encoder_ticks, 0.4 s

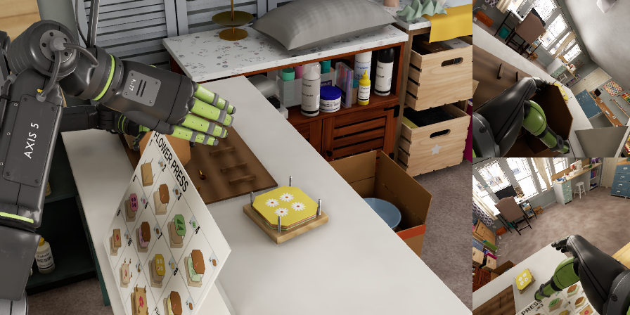R joints 80 71 -29 129 84 -90 108, 411 -239 479, 38 68 -63, 82 -56 -11, 96, tips 15 -12 123, 21 106 124, 4 106 125, -13 107 122, -28 104 102. L joints -20 33 17 93 128 -55 -9, 384 303 98, 18 -98 -8, -98 -19 1, 96, tips 16 25 115, 21 -114 120, 4 -113 122, -12 -115 117, -28 -106 101. Torso joints 449. Base. Camera 357 -999 870, 13 83 -54, 98 -17 -4
2955,2861,1719,3514,2998,1026,3272,96,15,-12,123,21,106,124,4,106,125,-13,107,122,-28,104,102,1817,2428,2246,3103,3505,1420,1940,96,16,25,115,21,-114,120,4,-113,122,-12,-115,117,-28,-106,101,449,0,0,2048

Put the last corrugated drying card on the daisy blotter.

2955,2861,1719,3514,2998,1027,3272,96,15,-12,123,21,106,124,4,106,125,-13,107,122,-28,104,102,1808,2438,2254,3129,3504,1432,1962,96,15,24,116,21,-109,122,4,-110,123,-12,-113,117,-28,-105,101,449,0,0,2048
